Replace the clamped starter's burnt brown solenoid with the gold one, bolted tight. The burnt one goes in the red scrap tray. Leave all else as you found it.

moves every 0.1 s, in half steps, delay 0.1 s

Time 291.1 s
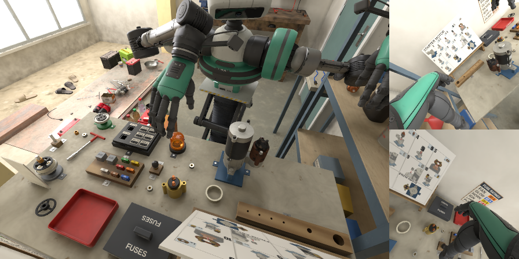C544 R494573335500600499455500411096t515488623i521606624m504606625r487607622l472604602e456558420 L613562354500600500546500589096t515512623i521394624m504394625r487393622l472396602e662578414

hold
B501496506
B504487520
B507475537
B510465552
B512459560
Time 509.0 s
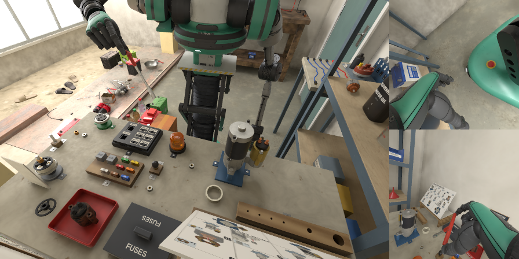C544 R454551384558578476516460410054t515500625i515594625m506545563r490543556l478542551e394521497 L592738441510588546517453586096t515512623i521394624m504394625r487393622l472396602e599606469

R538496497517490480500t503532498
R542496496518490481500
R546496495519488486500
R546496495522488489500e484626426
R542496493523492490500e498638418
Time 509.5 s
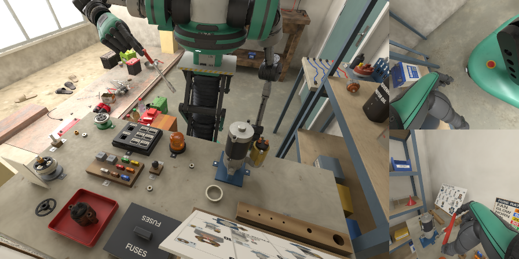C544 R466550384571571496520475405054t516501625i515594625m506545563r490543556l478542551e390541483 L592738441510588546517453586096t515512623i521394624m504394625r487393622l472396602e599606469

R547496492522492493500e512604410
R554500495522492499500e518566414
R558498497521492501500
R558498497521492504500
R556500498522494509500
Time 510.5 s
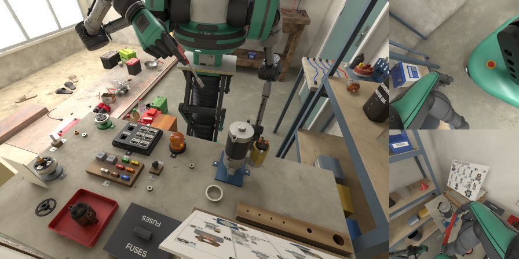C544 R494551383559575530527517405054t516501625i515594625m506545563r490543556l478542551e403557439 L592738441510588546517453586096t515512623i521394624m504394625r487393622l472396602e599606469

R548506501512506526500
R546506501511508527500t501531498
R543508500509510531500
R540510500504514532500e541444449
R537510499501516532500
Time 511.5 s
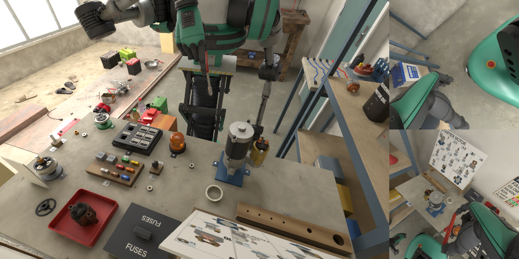C544 R509556382525593527494529404054t515501625i515594625m506545563r490543556l478542551e423538416 L592738441510588546517453586096t515512623i521394624m504394625r487393622l472396602e599606469

R510502497493512518500e522460489
R510502497492512519500e520446493
R510502497492512519500e524442495
R508502497490512517500e523444497
R506500495489512516500e523446500
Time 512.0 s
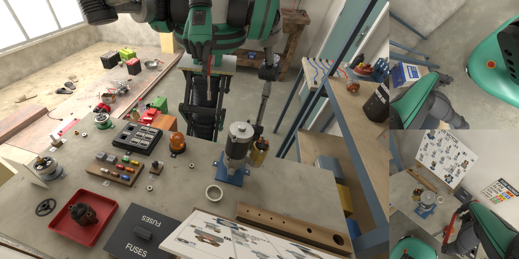C544 R511557381511598517479519404054t515501625i515594625m506545563r490543556l478542551e429525413 L592738441510588546517453586096t515512623i521394624m504394625r487393622l472396602e599606469

R506498495488512517500e528444501
R506500495488512517500e530446503
R504498495485514516500e532444506
R504496495485514516500e534444509
R504494495483512518500e538444511
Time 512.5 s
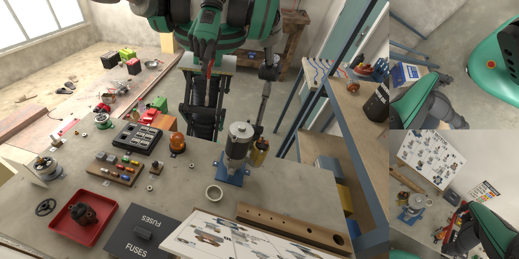C544 R512557379497600504465503406054t515501625i515594625m506545563r490543556l478542551e437510415 L592738441510588546517453586096t515512623i521394624m504394625r487393622l472396602e599606469

R504498495482512516500e540448513
R501494494482514516500e541450514
R500492493481514514500
R501492494479512516500e542462513
R501492494479512516500e547456519
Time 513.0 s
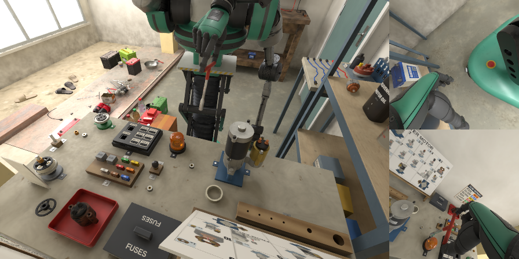C544 R511556376482598488455481413054t515501625i515594625m506545563r490543556l478542551e448498418 L592738441510588546517453586096t515512623i521394624m504394625r487393622l472396602e599606469

R501490494476510515500e546462518
R499488496476510515500e545470516
R498488494476510515500e545476513
R498490494478510514500e540484510
R499492496484506509500
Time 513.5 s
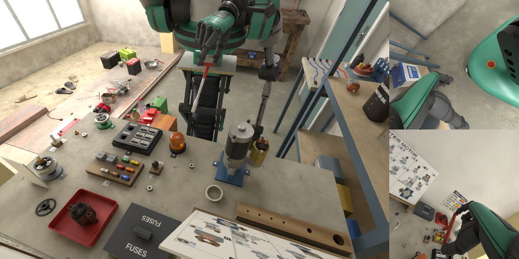C544 R510553374466589470452456424054t515501625i515594625m506545563r490543556l478542551e460491422 L592738441510588546517453586096t515512623i521394624m504394625r487393622l472396602e599606469

Rt500531498
hold
hold
B500503503
B500511513
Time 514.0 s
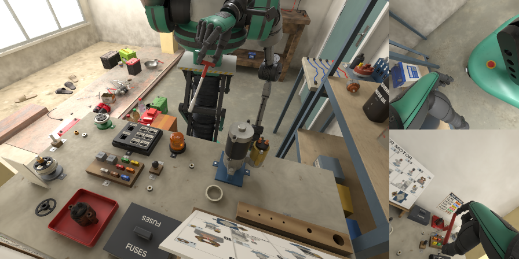C544 R510552374465588468452453426054t514501625i515594625m506545563r490543556l478542551e462490422 L592738441510588546517453586096t515512623i521394624m504394625r487393622l472396602e599606469

B499521527
B497531539
B497539547
B497543551
B497542552
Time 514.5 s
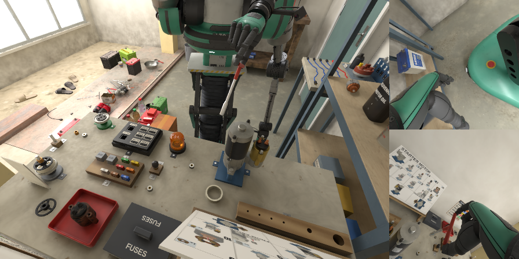C544 R542552372470588463464454419054t514501625i515594625m506545563r490543556l478542551e486490412 L613738451503588547504453588096t515512623i521394624m504394625r487393622l472396602e616606479

B496538547
R492498503 B497531539
B499521527
B500510513
hold
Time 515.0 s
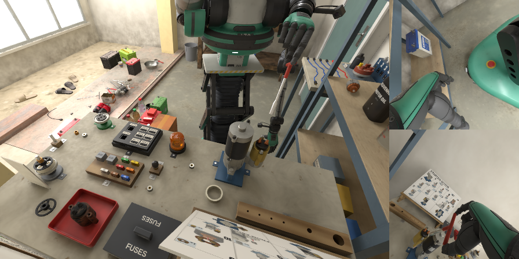C544 R570552375474588459474453416054t514501625i515594625m506545563r490543556l478542551e508490408 L629739462496588547493453588096t515512623i521394624m504394625r487393622l472396602e628606490

hold
Rt503531498
hold
hold
hold
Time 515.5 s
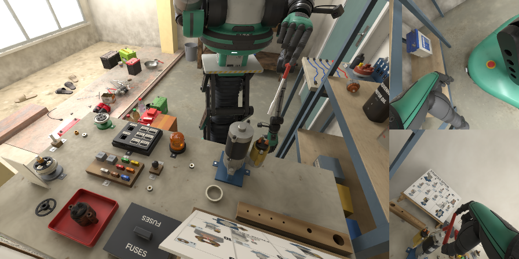C544 R568552374475588460474453415054t516501625i515594625m506545563r490543556l478542551e508490408 L628738461497588547493453588096t515512623i521394624m504394625r487393622l472396602e628606489

hold
hold
hold
R497514502499498496500
R495530504498496494500
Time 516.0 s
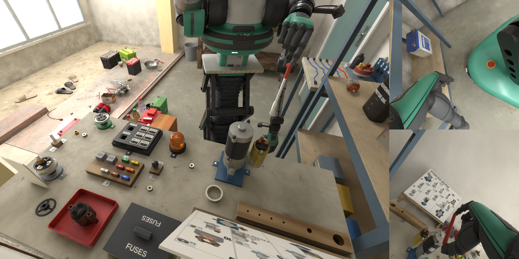C544 R568554374476588459474454415054t516501625i515594625m506545563r490543556l478542551e508491407 L628738461497588547493453588096t515512623i521394624m504394625r487393622l472396602e628606489

R492538503498494494500
R490538503498494491500
R490538503498496491500
R490534503498496494500t500531498
R495520504
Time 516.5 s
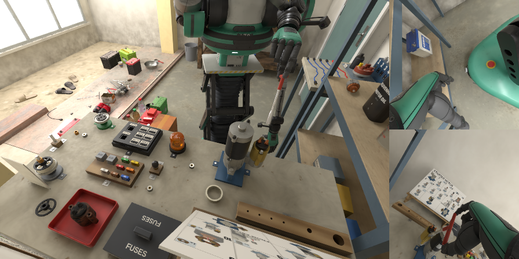C544 R566564375484589457475454415054t516501625i515594625m506545563r490543556l478542551e506494404 L628738461497588547493453588096t515512623i521394624m504394625r487393622l472396602e628606490

R500506503
hold
hold
R493504490501500494500
R487510482501498492500
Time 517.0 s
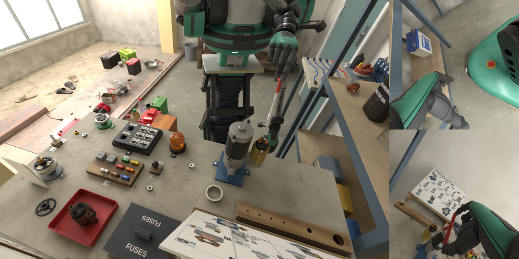C544 R565565375485589457474454415054t515501625i515594625m506545563r490543556l478542551e505495403 L628738461497588547493453588096t515512623i521394624m504394625r487393622l472396602e628606490

R481512479501498492500e475500497
R484512482501500494500
R492506489500500497500
hold
hold
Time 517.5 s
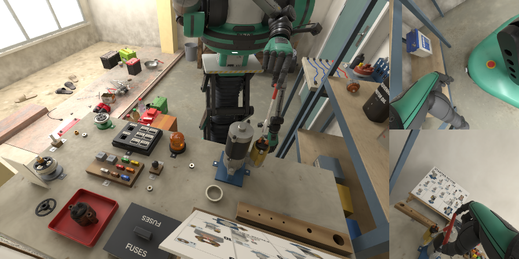C544 R562568371490590457473456414054t515501625i515594625m506545563r490543556l478542551e500495402 L628738461497588547493453588096t515512623i521394624m504394625r487393622l472396602e628606489

hold
hold
R496502498
R492506496
R491508494
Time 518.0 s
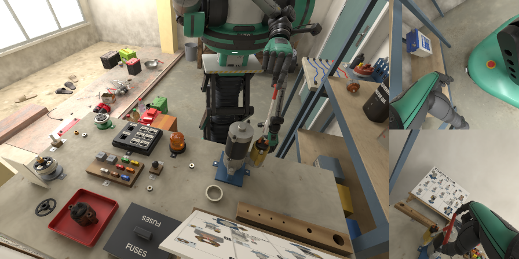C544 R562569370490590457473456414054t515501625i515594625m506545563r490543556l478542551e500495402 L628738461497588547493453588096t515512623i521394624m504394625r487393622l472396602e628606489

R494506495
R496504495
hold
R500500500
Rt503531498
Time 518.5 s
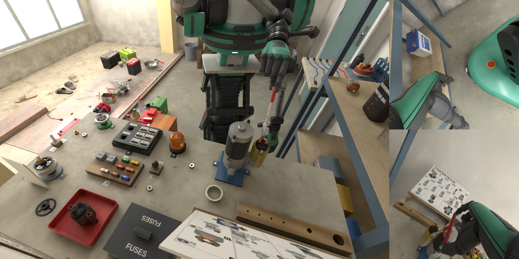C544 R561570369490590457473456414054t515501625i515594625m506545563r490543556l478542551e499496402 L628738461497588547493453588096t515512623i521394624m504394625r487393622l472396602e628606489

R500500500
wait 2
R500502500
hold
Rt500531498
hold
R499500498
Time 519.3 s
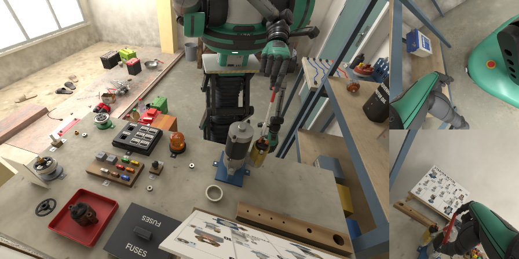C544 R561570370490590457473456414054t516501625i515594625m506545563r490543556l478542551e499496402 L628738461497588547493453588096t515512623i521394624m504394625r487393622l472396602e628606489

hold
R502502499498500501500
R504502499497500502500
R501500494
R498496487503500500500
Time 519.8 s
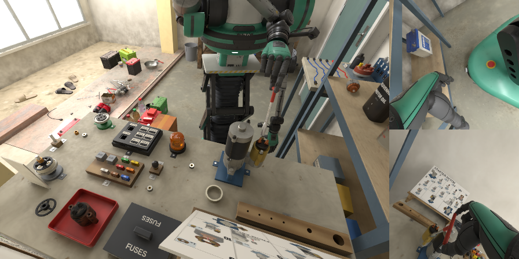C544 R561570370489589456473455415054t515500625i515594625m506545563r490543556l478542551e500496402 L628738461497588547493453588096t515512623i521394624m504394625r487393622l472396602e628606489

R492490476513500498500
R487484467522500493500
R485484461526500491500
R487488460526500491500
R491492464521500491500
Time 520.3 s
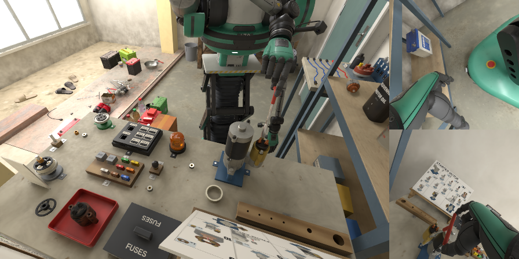C544 R559568363493596472471472409054t515500624i515594626m506545563r490543556l478542551e489498400 L628738461497588547493453588096t515512623i521394624m504394625r487393622l472396602e628606489

R492494473516498495500
R495498484509498498500
R498500494502500499500
hold
hold
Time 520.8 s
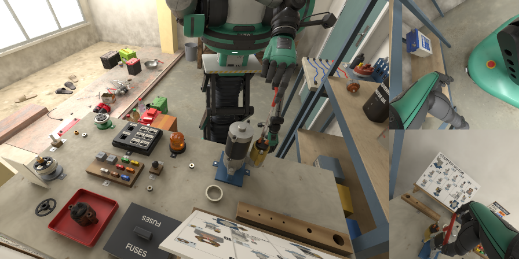C544 R558567358497599483471483406054t515500624i515594626m506545563r490543556l478542551e485500400 L628738461497588547493453588096t515512623i521394624m504394625r487393622l472396602e628606489

hold
R497500492503500500500
R495500484509500498500
R493500475513502498500
R491500472516500495500
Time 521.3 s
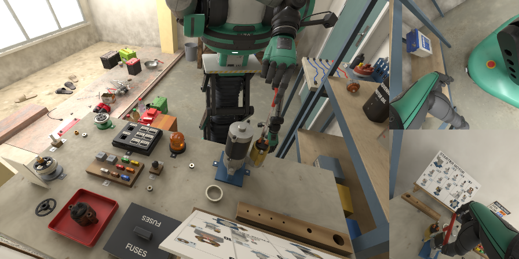C544 R557567357498599488471488405054t515500624i515594626m506545563r490543556l478542551e483501399 L628738461497588547493453588096t515512623i521394624m504394625r487393622l472396602e628606489

R492500476514500495500
R493502480510500497500
R496504488506500498500
R498502494
Rt503532499i502471499
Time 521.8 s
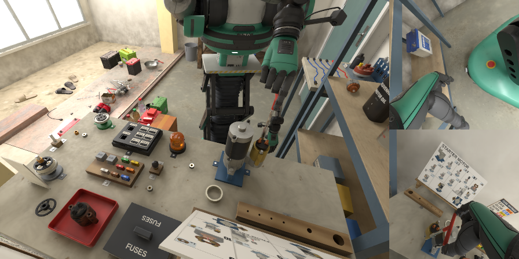C544 R556567352502600499470499404054t515500624i515593626m506545563r490543556l478542551e480504398 L628738461497588547493453588096t515512623i521394624m504394625r487393622l472396602e628606489

hold
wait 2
R500496500
R501492502
R504490505497500502500
R504490512492500503500
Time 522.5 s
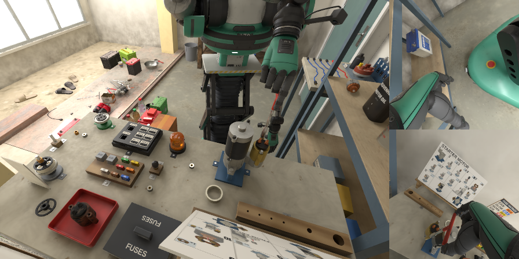C544 R556566352501600498470499405054t516500625i515594626m506545563r490543556l478542551e481503398 L628738461497588547493453588096t515512623i521394624m504394625r487393622l472396602e628606489

R508494524485500504500
R513500533479500506500
R513504538478500507500
R513504538478500507500
R514506535479500509500
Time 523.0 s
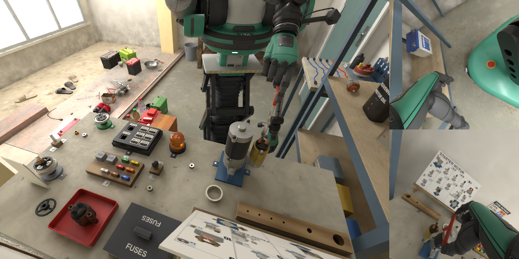C544 R558565359496598482471482406054t516500625i515594626m506545563r490543556l478542551e486500400 L628738461497588547493453588096t515512623i521394624m504394625r487393622l472396602e628606489

R514510535480500507500e540484507
R512510536479500506500
R512510536478500507500
R511514534479500509500
R510514530480500507500
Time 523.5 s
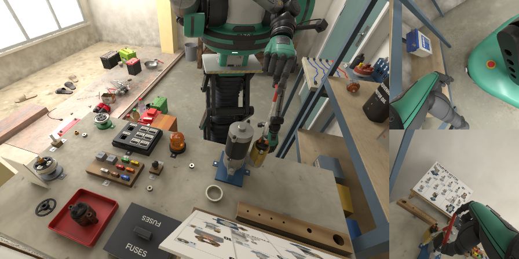C544 R562568368490592462473461412054t516500625i515594626m506545563r490543556l478542551e498497401 L628738461497588547493453588096t515512623i521394624m504394625r487393622l472396602e628606490

R507508520488500504500
hold
hold
R497500500500500500500
hold
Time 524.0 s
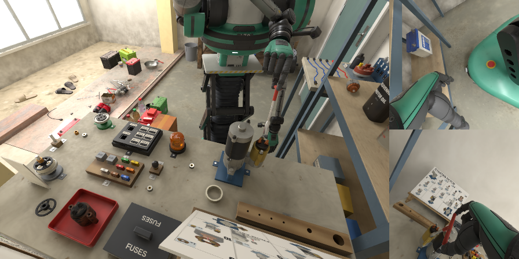C544 R563569371488589456474454415054t516500625i515594626m506545563r490543556l478542551e502497401 L628738461497588547493453588096t515512623i521394624m504394625r487393622l472396602e628606490

R497500500
R494502499
R492502499t501532498
R492502499
hold
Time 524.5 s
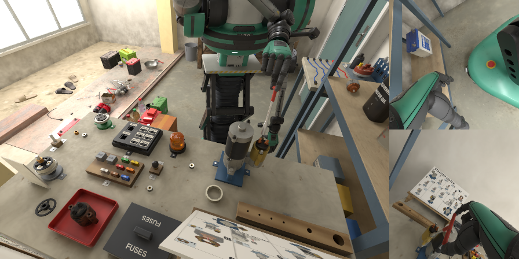C544 R561570370488589456474454415054t516500625i515594626m506545563r490543556l478542551e501497401 L628738461497588547493453588096t515512623i521394624m504394625r487393622l472396602e628606490

hold
R500500500
hold
R500502500
hold
hold
hold
hold
hold
R499500498
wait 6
R500500497
R501498494501502502500
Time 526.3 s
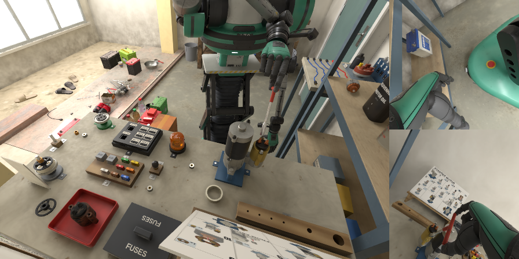C544 R561570370488589456474454415054t516501625i515594625m506545563r490543556l478542551e500497401 L628738461497588547493453588096t515512623i521394624m504394625r487393622l472396602e628606490

R500498490503502500500
R499496488
R494492482509500498500
R490488470518500494500
R487486460524500492500
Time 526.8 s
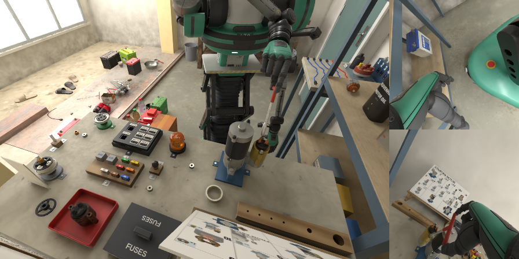C544 R560569367488591461473459413054t515500625i515594626m506545563r490543556l478542551e495498400 L628738461497588547493453588096t515512623i521394624m504394625r487393622l472396602e628606490

R487486460524500492500
R487490462522500493500
R490492467520500493500
R493496478514500495500
hold
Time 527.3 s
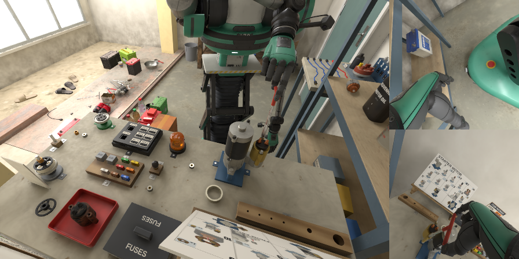C544 R558567359495598483471482406054t515500625i515594626m506545563r490543556l478542551e485501399 L628738461497588547493453588096t515512623i521394624m504394625r487393622l472396602e628606490

hold
R500500500
hold
hold
R502500499498506501500
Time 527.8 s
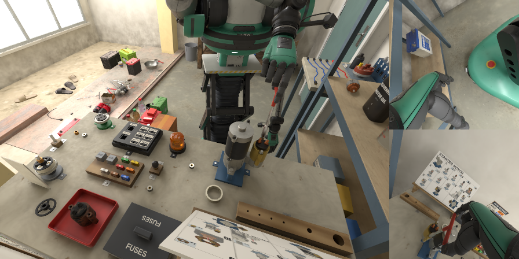C544 R558567358495599484471483406054t515500625i515594626m506545563r490543556l478542551e485501399 L628738461497588547493453588096t515512623i521394624m504394625r487393622l472396602e628606490

R505500496498520501500
R508500497500530500500
R508502497500532500500
R506502495498532501500
R506500495498534501500
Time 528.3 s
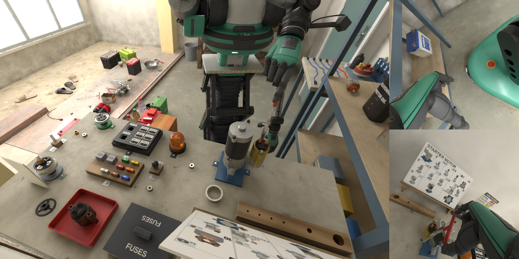C544 R559567358492599485449483416054t515500625i515594626m506545563r490543556l478542551e494502397 L628738461497588547493453588096t515512623i521394624m504394625r487393622l472396602e628606490

R505500496498526501500
R503500498498512501500
hold
hold
hold
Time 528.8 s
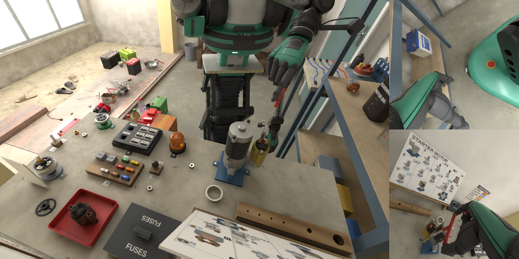C544 R560566358490599486439483422054t515500625i515594626m506545563r490543556l478542551e499503397 L628738461497588547493453588096t515512623i521394624m504394625r487393622l472396602e628606490

R494500495503500498500
R486500485508500494500
R481498479510500490500
R480500477512500489500
R483500480513500490500
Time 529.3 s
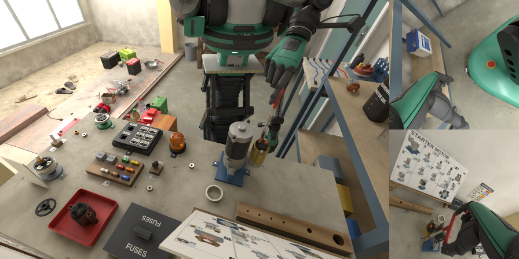C544 R557566354497600494438493422054t515500625i515594626m506545563r490543556l478542551e492505396 L628738461497588547493453588096t515512623i521394624m504394625r487393622l472396602e628606490

R488502484510500493500
R493502488505500496500
hold
hold
hold
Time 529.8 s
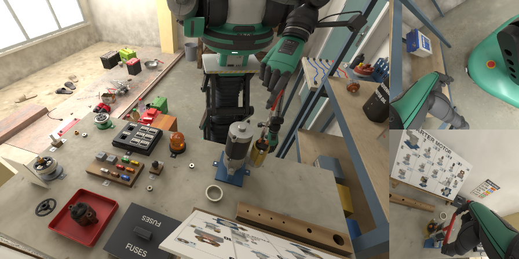C544 R556566352501600500438500421054t515500625i515594626m506545563r490543556l478542551e489506396 L628738461497588547493453588096t515512623i521394624m504394625r487393622l472396602e628606490

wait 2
R498496501
R500490503
R504488505497496502500
R508490511492494503500
R510496520488490507500
R512500526483486508500
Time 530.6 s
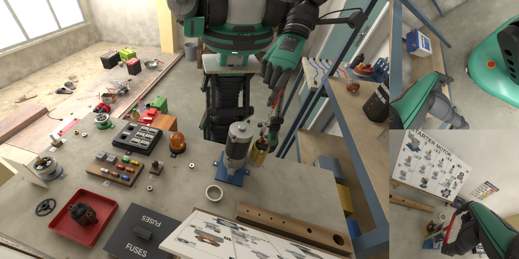C544 R556565354499600496441496420054t515500625i515594626m506545563r490543556l478542551e490504396 L628738461497588547493453588096t515512623i521394624m504394625r487393622l472396602e628606490

R515502529482486509500
R516502531482486509500
R513504530483486510500
R510506530483486510500
R510506530484484509500t503533498i501471499
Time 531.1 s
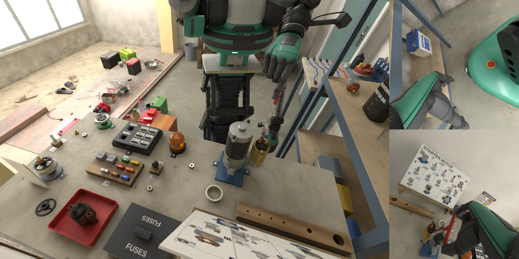C544 R559565361491597479453477415054t515500625i515594626m506545563r490543556l478542551e494501398 L628738461497588547493453588096t515512623i521394624m504394625r487393622l472396602e628606490

R510508530484484509500e517484510
R507510530482486509500
R507510530482486509500
R507510530484486509500
R506510528484486509500t500532498
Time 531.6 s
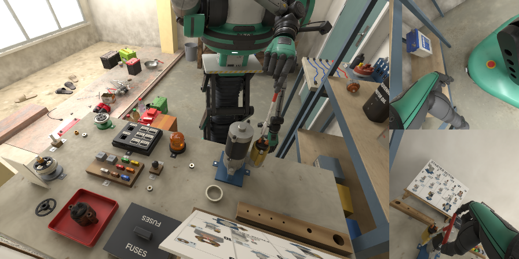C544 R562568368487592462468460414054t517500625i514594625m506545563r490543556l478542551e499498400 L628738461497588547493453588096t515512623i521394624m504394625r487393622l472396602e628606489

R503506518489490506500
hold
hold
hold
R500500500
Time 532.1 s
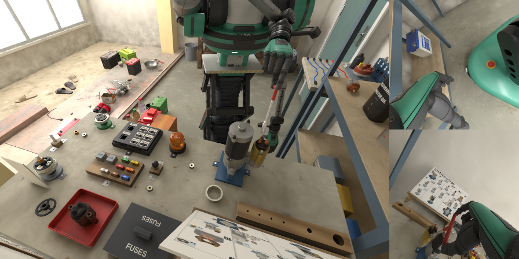C544 R562569371487589456475454415054t516500625i514594625m506545563r490543556l478542551e501498401 L628738461497588547493453588096t515512623i521394624m504394625r487393622l472396602e628606489

R498502501500500497500
R497502502499498496500
R497502502498496494500
R497502500
hold
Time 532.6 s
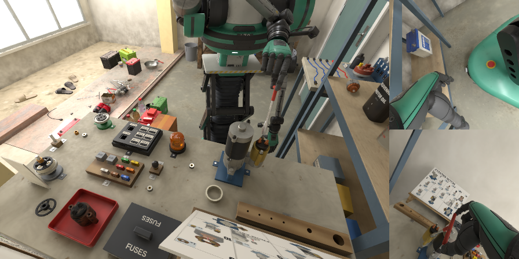C544 R562570371491589455475454415054t516500625i514594625m506545563r490543556l478542551e499498400 L628738461497588547493453588096t515512623i521394624m504394625r487393622l472396602e628606489

R500500500
R500500500
R500500500
R500500500
R500500500
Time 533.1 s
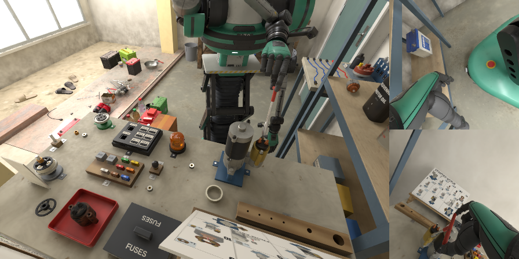C544 R562570371491589455475454415054t516500625i514594625m506545563r490543556l478542551e499498400 L628738461497588547493453588096t515512623i521394624m504394625r487393622l472396602e628606489

Rt499533498
R500500500
hold
Rt502532498
hold
